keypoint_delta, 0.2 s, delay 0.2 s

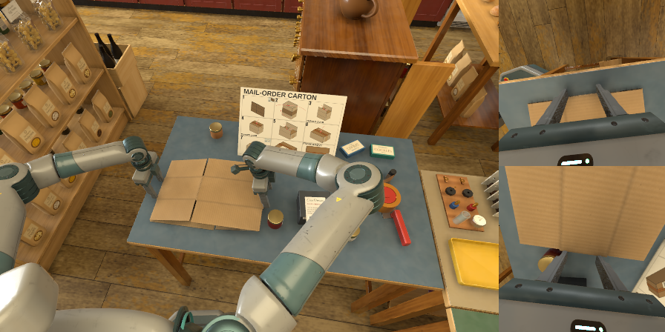R 54 969 524, 17 99 -3, 15 0 99, 70. L -398 1016 592, 2 100 0, 15 0 99, 70. Base. Camera 1029, -1 82 57, 100 2 0

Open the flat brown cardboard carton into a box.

R496474500486502502486502502 L501501499503499505500500496 B500500500
